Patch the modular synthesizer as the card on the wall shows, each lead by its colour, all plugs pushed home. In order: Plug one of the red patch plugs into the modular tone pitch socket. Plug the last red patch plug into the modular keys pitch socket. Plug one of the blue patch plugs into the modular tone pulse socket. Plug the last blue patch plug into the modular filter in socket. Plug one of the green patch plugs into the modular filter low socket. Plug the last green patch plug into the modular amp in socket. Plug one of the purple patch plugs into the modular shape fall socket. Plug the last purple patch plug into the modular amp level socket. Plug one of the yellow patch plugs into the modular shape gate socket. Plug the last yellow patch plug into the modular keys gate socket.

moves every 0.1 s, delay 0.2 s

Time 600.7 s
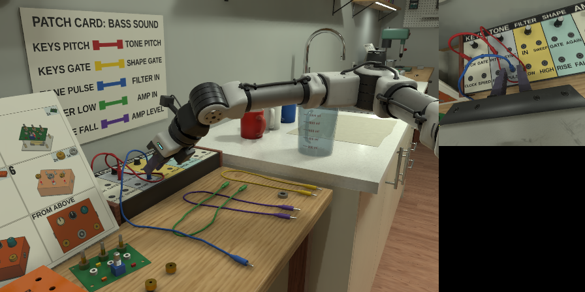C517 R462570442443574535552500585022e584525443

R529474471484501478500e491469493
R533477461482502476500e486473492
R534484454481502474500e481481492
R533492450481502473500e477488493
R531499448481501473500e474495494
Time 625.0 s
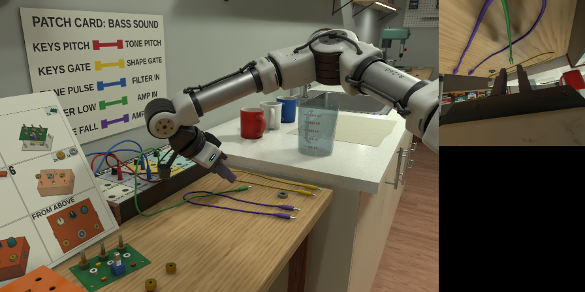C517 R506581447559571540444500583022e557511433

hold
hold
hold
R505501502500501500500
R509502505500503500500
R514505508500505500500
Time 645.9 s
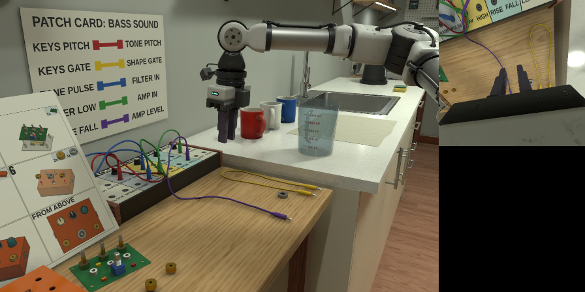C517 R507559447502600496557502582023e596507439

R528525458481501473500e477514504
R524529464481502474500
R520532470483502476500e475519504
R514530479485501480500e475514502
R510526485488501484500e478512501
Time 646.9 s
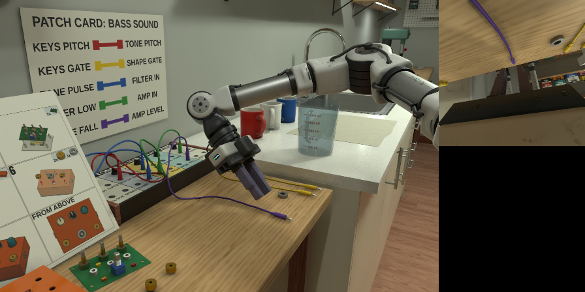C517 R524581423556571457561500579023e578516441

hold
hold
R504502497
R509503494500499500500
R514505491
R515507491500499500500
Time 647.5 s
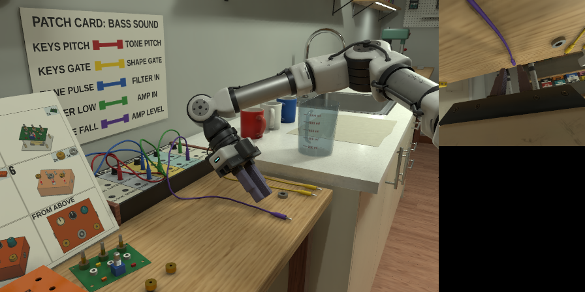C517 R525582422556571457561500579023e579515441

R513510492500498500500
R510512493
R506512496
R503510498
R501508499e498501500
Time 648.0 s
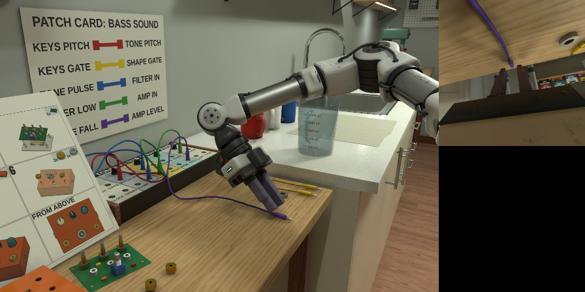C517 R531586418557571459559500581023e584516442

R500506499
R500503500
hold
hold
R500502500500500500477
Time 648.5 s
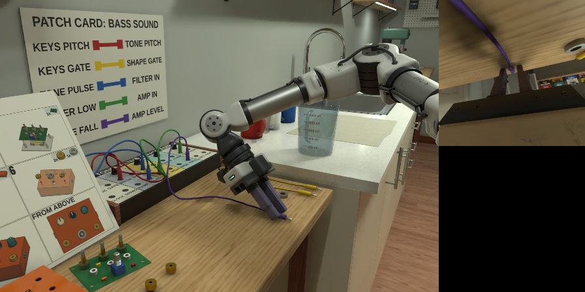C517 R531589418557571458559500581022e583517442

hold
hold
hold
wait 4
R498493504501500502500
R496483508503500504500
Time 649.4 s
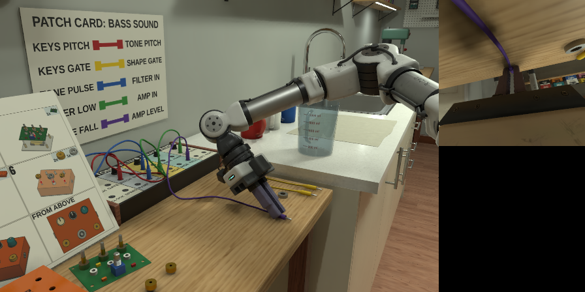C517 R531589418557571458559500581009e583517442

R492471513506500509500
R489465517509499513500
R483461526512499517500e517469491
R478460535514499520500e517468489
R472463544515499521500e515481493
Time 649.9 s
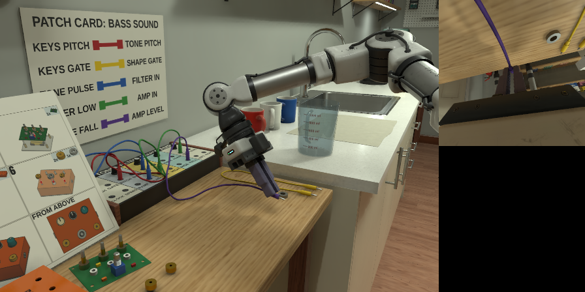C517 R526575425544584468558501582009e589507439

R469470549515499522500e513500500
R466479554515499522500
R465485557516499522500e506514505
R464488559516499522500e504520507
R464491560516499522500e503518506
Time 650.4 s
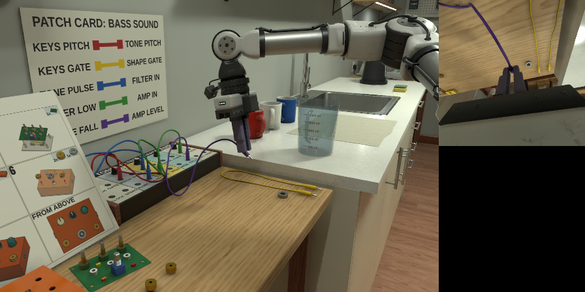C517 R510561450509599492556502583009e595505439

R464492560516499522500e503513504
R464492559516499522500e501513504
R464492559516499523500e500516505
R464495559516499523500e497520506
R465505554515499522500e499527506
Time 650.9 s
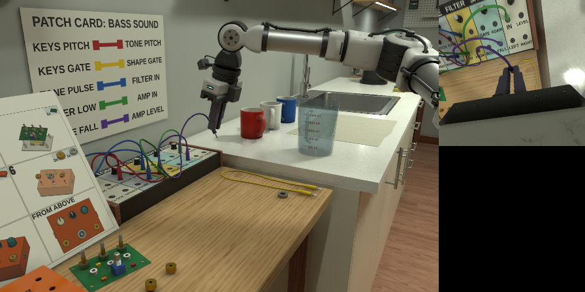C517 R492556479471594517554501584009e594513441

R468517546514499521500e499532507
R475528531512499518500
R483532518510499514500
R490528507506499508500
R495521503
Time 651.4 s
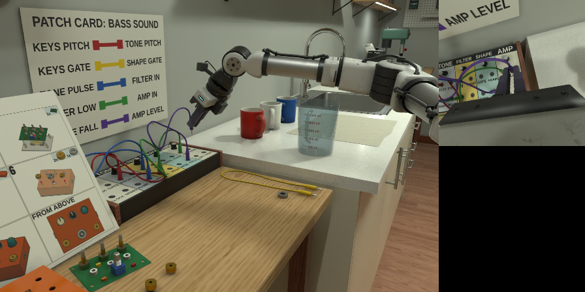C517 R477564499443574535552500585009e595527444

R498512501
R499507500
R500504500
hold
R500501500
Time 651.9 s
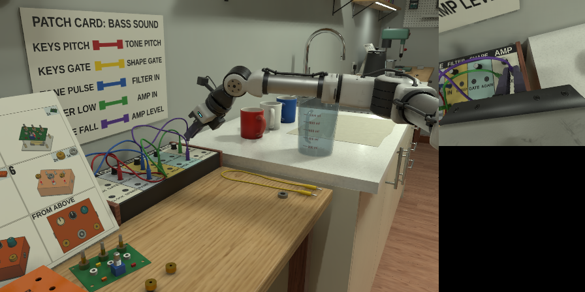C517 R476570500440572536552500586009e595532444

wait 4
R499501500
R499504500
R499506500
R499506500e499498500
R500506500e500499500
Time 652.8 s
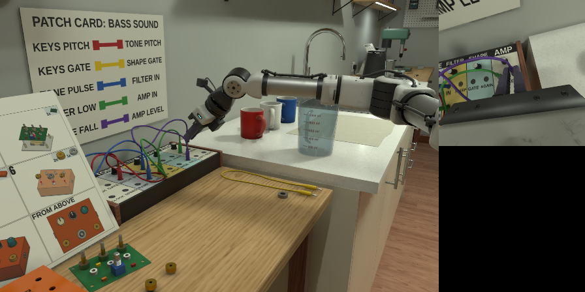C517 R476571500441572536552500586009e595532445

R500505500
R500506500
R500507500
R500509500
R499510501
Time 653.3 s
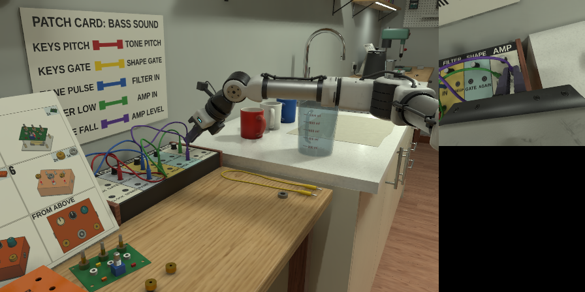C517 R476573500440572536552500586009e595533445

R499509501
R499510501
R499511501
R499513501
R499512501
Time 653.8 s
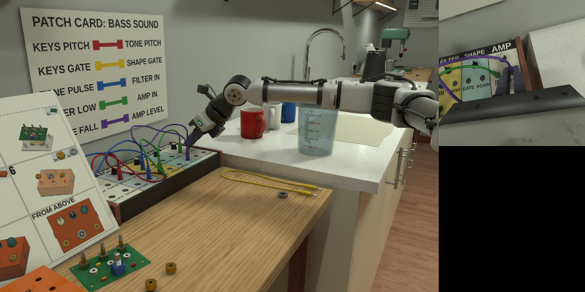C517 R476576500440571536552500586009e595534445

hold
R499509501
R499506501
R499504501
R499501501
R499499501
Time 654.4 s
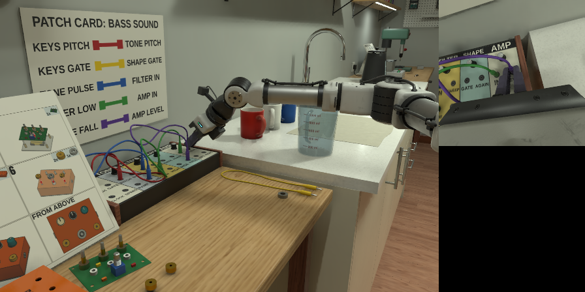C517 R476576500440571536552500586009e595535445

hold
hold
R499499500501500500514
R499499500501500500508
hold
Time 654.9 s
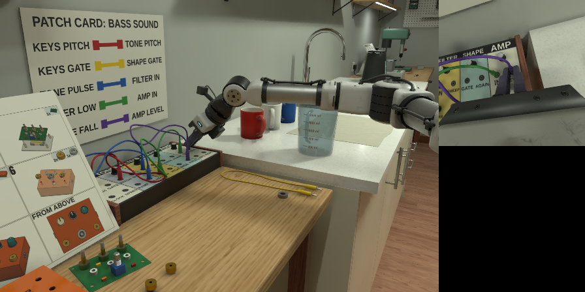C517 R476576500441572536552500586009e595534445

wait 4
R500500500
hold
hold
R504493498
R509484494499500499500e509489499
R517476490497500495500e508478499
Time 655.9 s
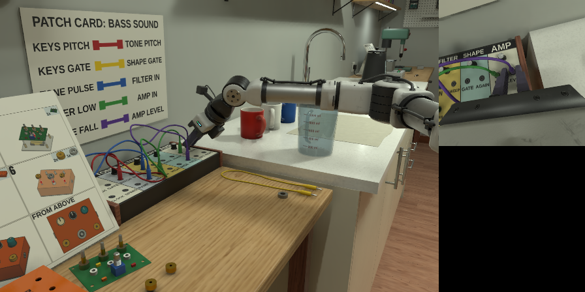C517 R476575500441572536552500586017e595534445

R522472486494500489500e505471497
R531471481490499482500e500467496
R539473476487499477500e497464494
R547477471485498475500e498464493
R552484468484498474500e499470493
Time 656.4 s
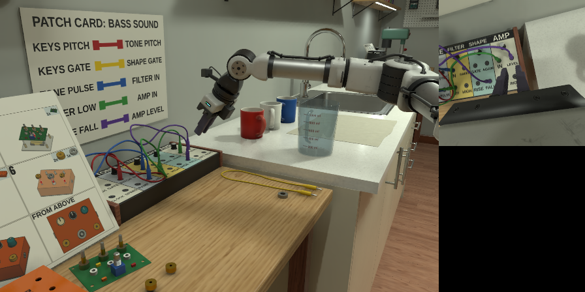C517 R489562492458587526551498586017e598520443

R556493466484499473500e501477494
R557500466484499472500e502482494
R558505465484498472500e503488496
R557509465484498473500e504493497
R556516466484498473500e503498499
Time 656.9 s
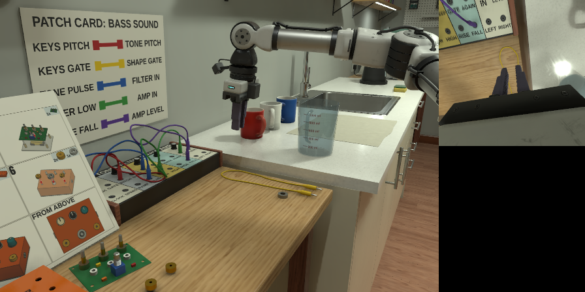C517 R520559474506600499547498588017e599509440

R552523469484499473500e500504501
R545529473485499473500e493504502
R537533478486499475500e486505503
R527533484488498479500e481505503
R518530489490499483500e479504502
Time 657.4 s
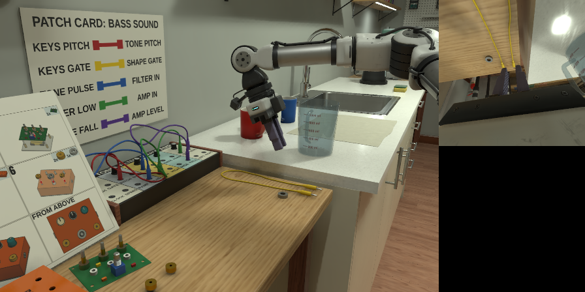C517 R541570462545587479545499590017e599509440

R511523493494499489500e484504502
R506516496e493505502
R504510498499500499500e499503501
R502505500e500503501
hold
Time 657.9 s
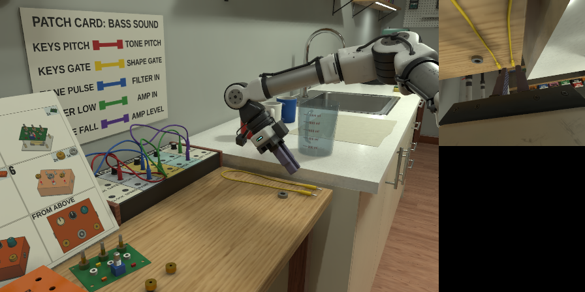C517 R547581459559576472543500590017e593511441

R500501500500500500500
hold
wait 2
R505501497500501500505
R510502495500502500500
R515504493500504500500
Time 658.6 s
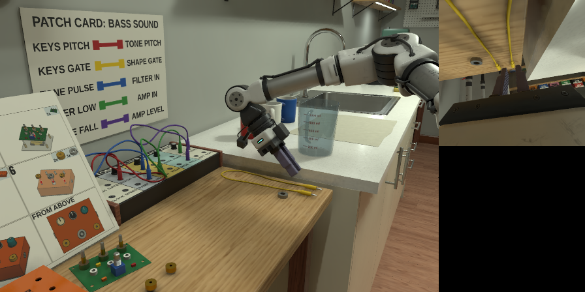C517 R548582458559576471544500590017e593512441

R516506492500505500500
R516510492500505500500
R512512493500504500500
R507512496
R504511498e501501500
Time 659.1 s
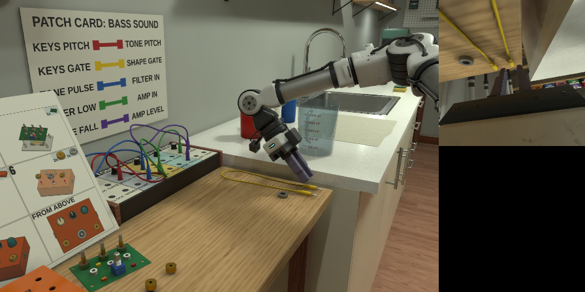C517 R555586455557576467550500587022e601512441

R502508499e499500500
R500505500
R500503500
hold
hold
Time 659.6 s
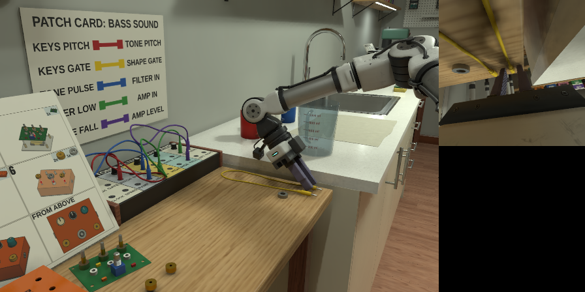C517 R556589454557575467551500586022e602513441

R500501500500500500478
hold
hold
hold
hold
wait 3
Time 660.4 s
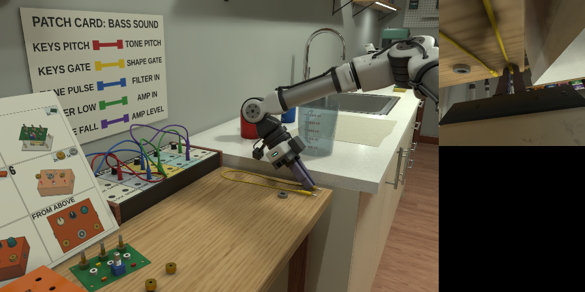C517 R556589454557575467551500586009e602513441

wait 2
R498494501501500501500
R494485502502500503500
R490477503504500507500
R487473503506500510500
R483469505508500513500
R477467506509500515500e512476489
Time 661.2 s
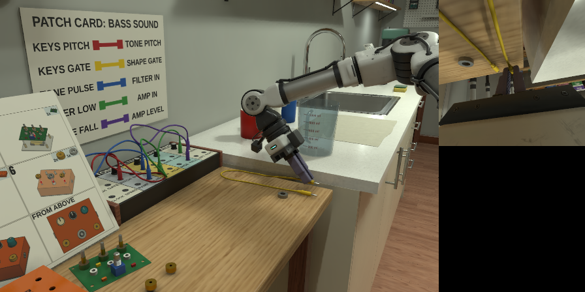C517 R553583455552580470551500586009e604508439

R469465507510501517500e508477489
R461465508512500518500e506489494
R452468510513500520500e504502500
R444473512514500522500e500516507
R437480513514501524500
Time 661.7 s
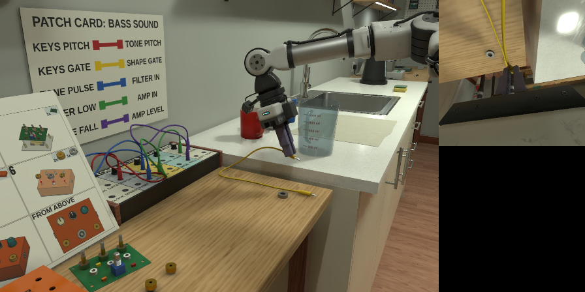C517 R538566458526595486551499586009e608501436

R433486513514500524500
R432490513515500524500e486505504
R431491513515500524500e484505504
R431491513515500524500e483507504
R431492513515500524500e482510505
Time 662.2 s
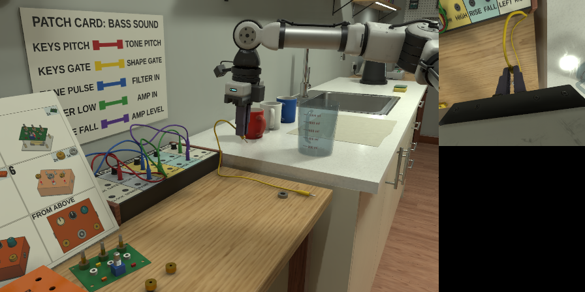C517 R506557464486599509552500586009e602507439

R434498513515500523500e482512505
R441506512514500522500
R458522509513500521500
R476535506512500519500
R487538504509500514500e509529506
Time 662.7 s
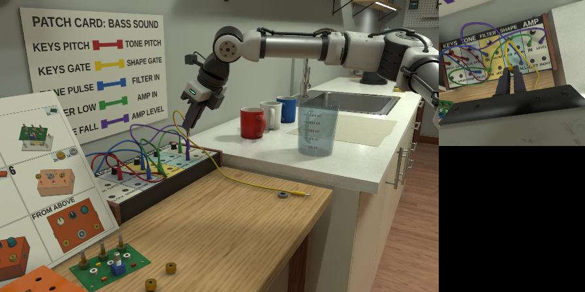C517 R474555469450581530552500585009e594514442

R489533504505500509500e503523504
R485522508503500504500
R482511511
R484503511500500500500
R489501508
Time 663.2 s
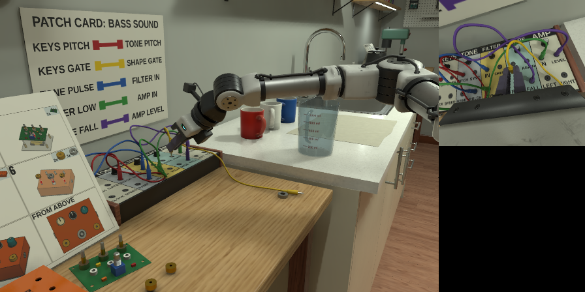C517 R465570473437567539552500585009e592525444

R493500505
R496500502
R498500501
hold
hold
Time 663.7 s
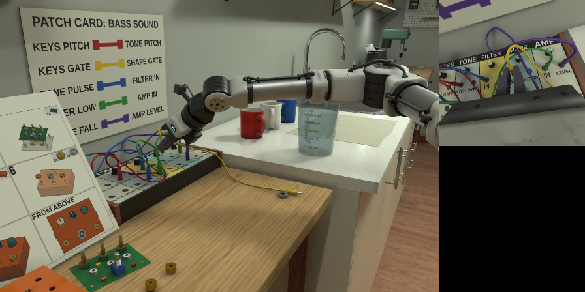C517 R461570475437567539552500585009e589526444

hold
hold
hold
hold
hold
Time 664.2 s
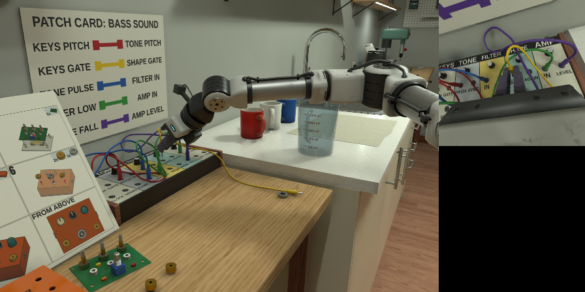C517 R461570476437567539552500585009e589526444

hold
R500501501
R500504501
R500506501
R500506500
R500506500
R500506499e500500500
R500506500
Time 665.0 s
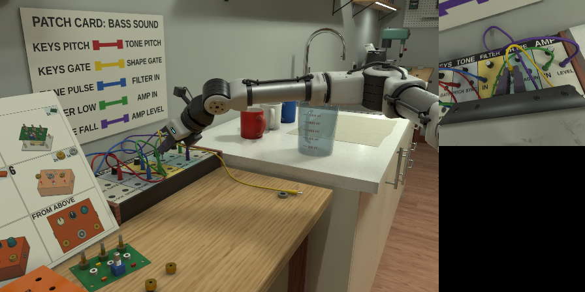C517 R461572476437567539552500585009e588528444

R500507500
R499507501
R499508500
R500508500
R500510500
